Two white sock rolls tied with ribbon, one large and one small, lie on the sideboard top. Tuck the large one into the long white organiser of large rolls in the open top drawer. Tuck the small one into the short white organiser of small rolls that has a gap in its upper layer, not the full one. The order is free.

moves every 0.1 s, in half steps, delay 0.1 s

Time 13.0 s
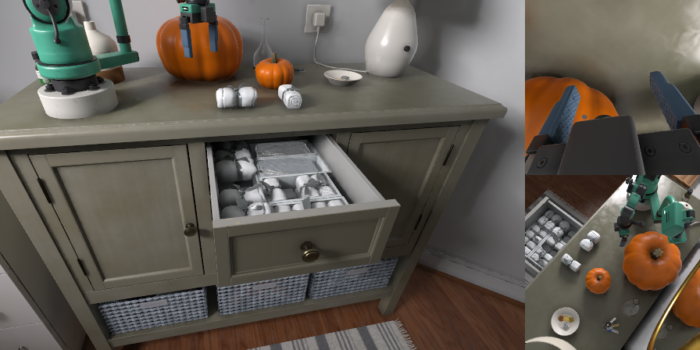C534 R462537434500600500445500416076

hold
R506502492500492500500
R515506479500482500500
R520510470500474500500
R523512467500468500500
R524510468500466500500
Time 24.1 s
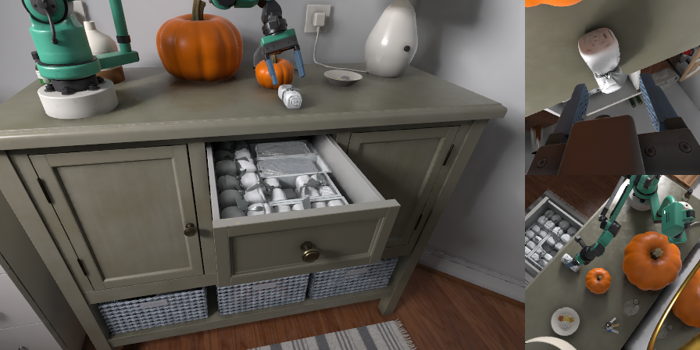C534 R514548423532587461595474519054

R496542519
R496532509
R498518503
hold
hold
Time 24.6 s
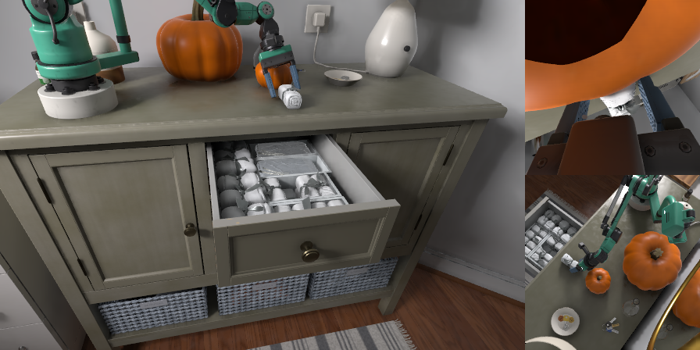C534 R513557426532587462595474520052

R500500500500500500470
hold
hold
hold
R500500500500500500497
hold
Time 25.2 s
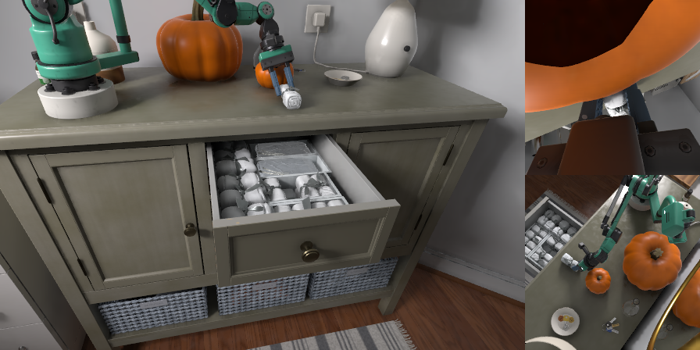C534 R513557426532587462595474520023

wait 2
R502482494
R503462485
R505448465506500499500
R506446441511500498500
R506464420517500497500
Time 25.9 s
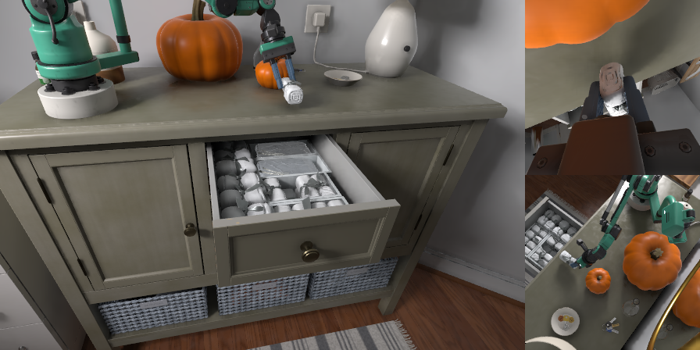C534 R514549421532588464594473519022

R507484408519500496500
R508496404522500496500
R508502404525500495500
R505514404525500495500
R504530413523500494500
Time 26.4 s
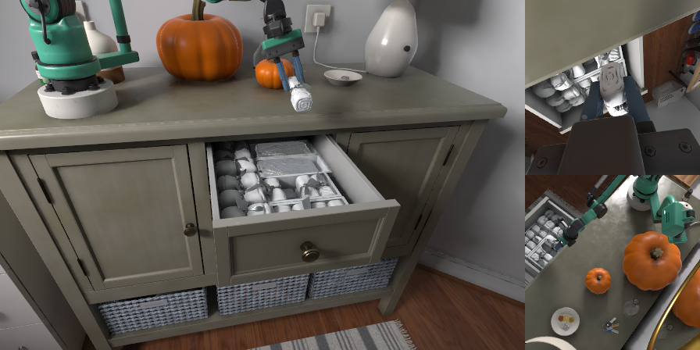C534 R516546397535592482593467513022

R500556432522500496500
R497580454519500496500
R496594481512500496500
R494594498506500499500
R494586505
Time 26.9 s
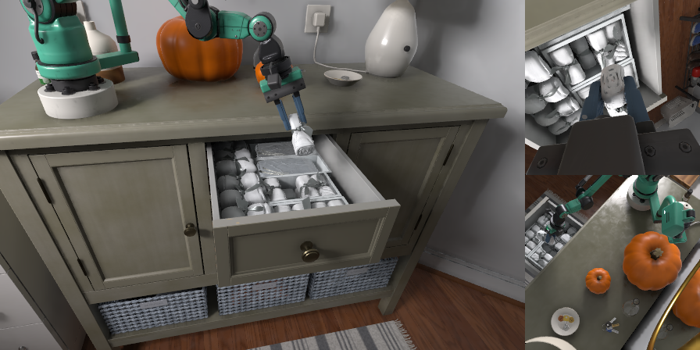C534 R516561384538592497592462507022

R493570507
R494554505
R498540503
R499522502
hold
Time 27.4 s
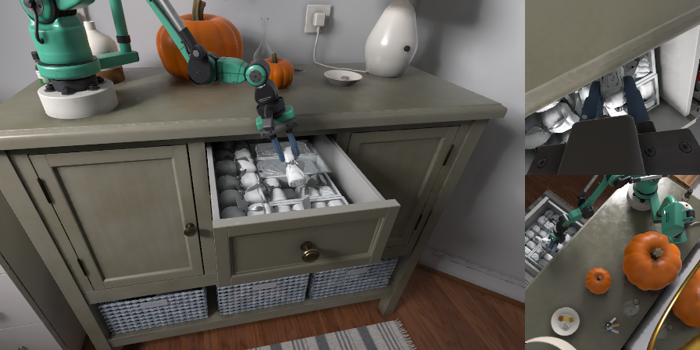C534 R515580386538592497592462507022

hold
hold
R500516500
R500534500
R500544500
R501542498
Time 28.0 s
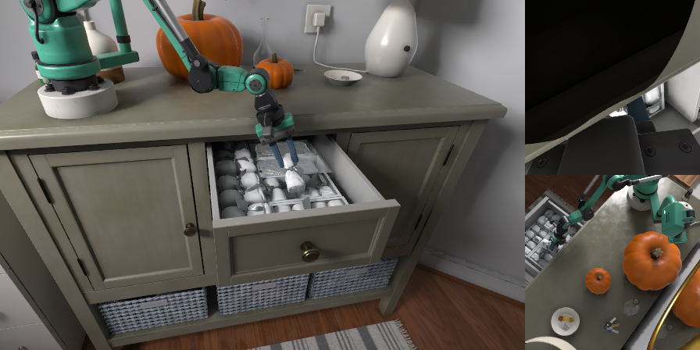C534 R514583386538592497592462507022

R499534497
R501526496500500500510
R499514497
hold
hold
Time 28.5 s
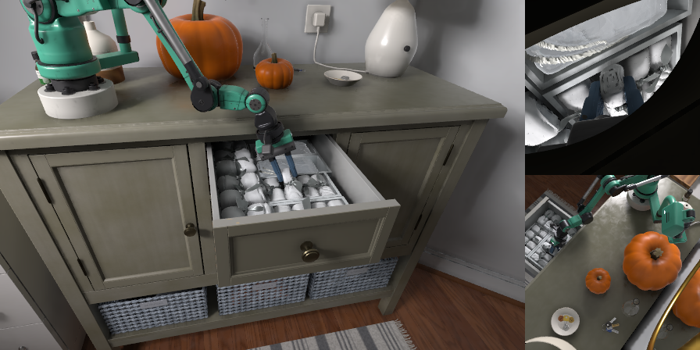C534 R515591385538592497592462507022

R500500500500500500510
hold
hold
hold
R500480500
R499462502
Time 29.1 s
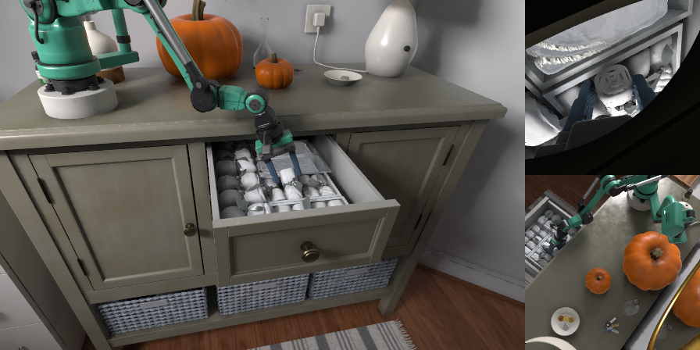C534 R514591385538592497592462507041

R499454502
R499462502
R499478502
hold
hold
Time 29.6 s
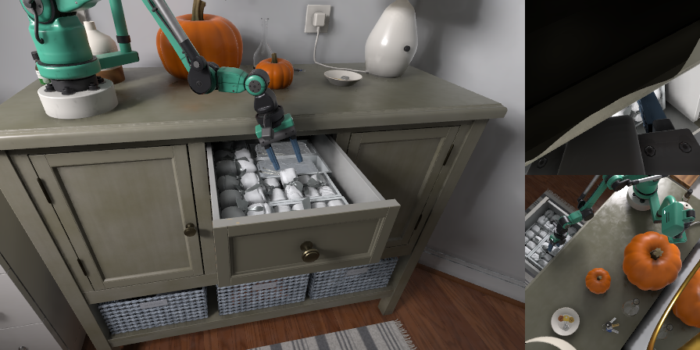C534 R514582385538592497592462507042

R500500500500500500471
hold
hold
hold
hold
hold
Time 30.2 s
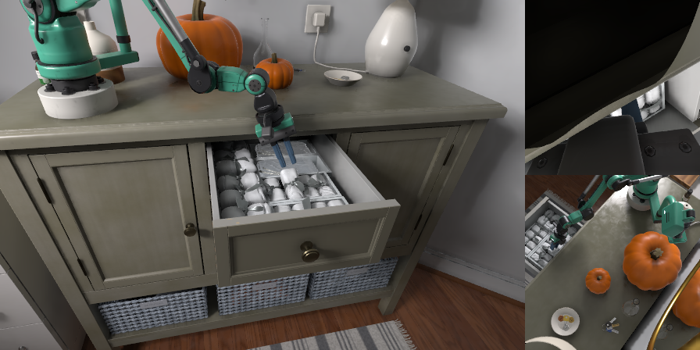C534 R514582385538592497592462507013

R500502500
R500514500
R503526499
R503532499
R503532499
R502526501
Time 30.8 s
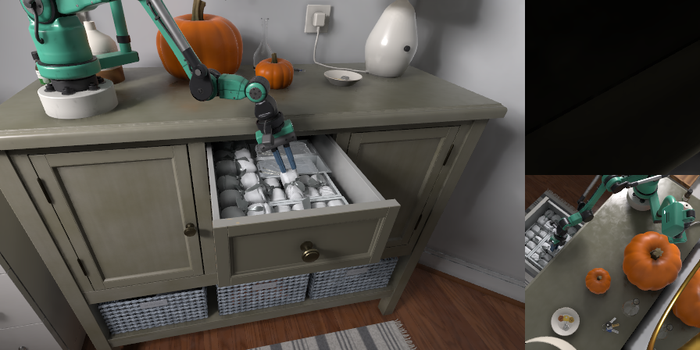C534 R515587385538592497592462507013

R502522501
hold
R500504500
hold
hold
R493478495
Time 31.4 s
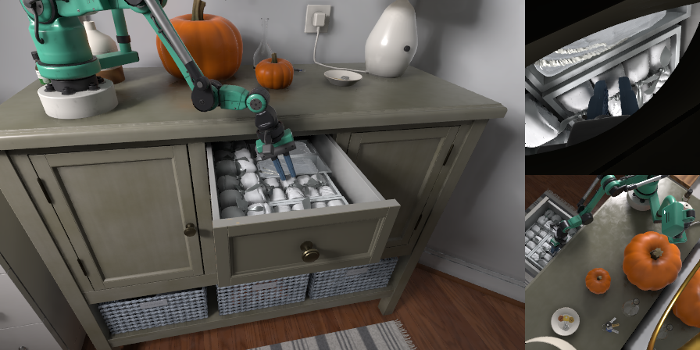C534 R515591386538592497592462507013

R487452491500500500512
R479430485
R474418482500500500537
R469414479
R465414474500500500540
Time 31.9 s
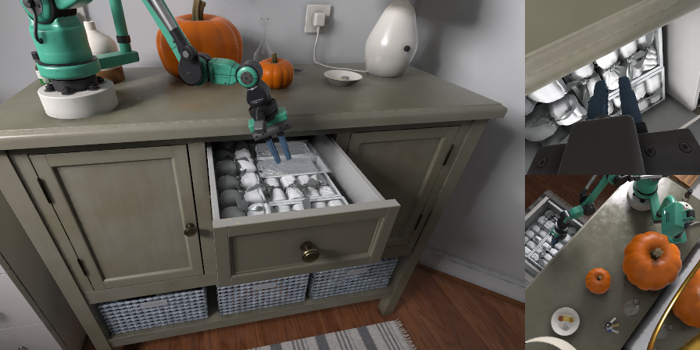C534 R509574382538592497592462507013

R465422474500500500540
R471434475500500500540
R477446480500500500540
R483460486500500500538
R490480493
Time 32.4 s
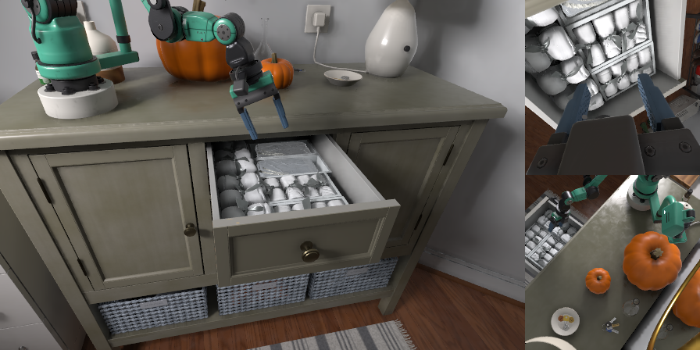C534 R502558376538592497592462507053

hold
hold
R500500500
hold
hold
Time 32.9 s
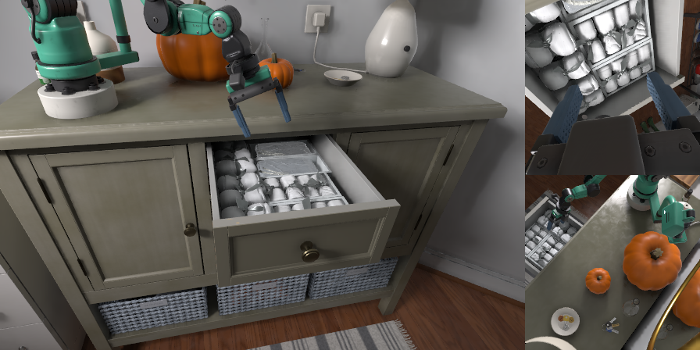C534 R502556376538592497592462507070

hold
hold
hold
hold
hold
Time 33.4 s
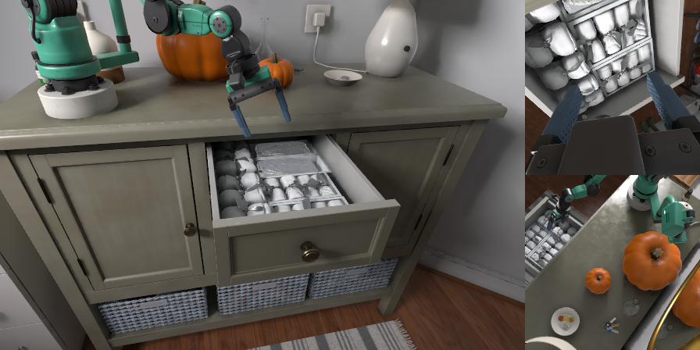C534 R502556376538592497592462507070

done
